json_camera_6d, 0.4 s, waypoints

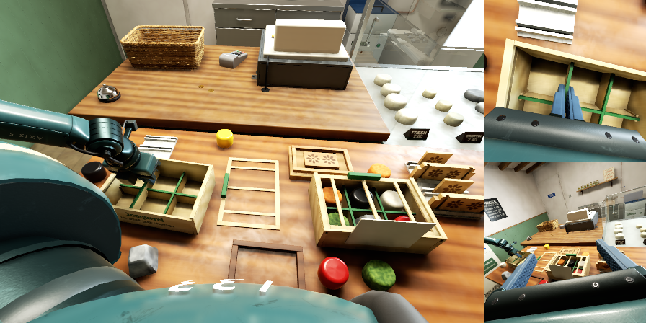R 472 96 172, -36 -62 70, 93 -22 28, 110. L -252 49 634, 6 45 89, 98 13 -13, 4. Base. Head 30 46. Camera 1399, 0 -70 -72
{"right": {"position": [0.472, 0.096, 0.172], "rotation": [0.020, -0.752, -0.659, 0.933, -0.222, 0.282], "gripper": 0.110}, "left": {"position": [-0.252, 0.049, 0.634], "rotation": [0.175, -0.883, 0.436, 0.983, 0.132, -0.128], "gripper": 0.004}, "base": [0.000, 0.000, 0.000], "head": [0.522, 0.801]}

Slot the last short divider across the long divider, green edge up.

{"right": {"position": [0.472, 0.096, 0.172], "rotation": [0.020, -0.752, -0.659, 0.933, -0.222, 0.282], "gripper": 0.110}, "left": {"position": [-0.252, 0.056, 0.642], "rotation": [0.175, -0.883, 0.435, 0.983, 0.132, -0.128], "gripper": 0.000}, "base": [0.000, 0.000, 0.000], "head": [0.522, 0.801]}
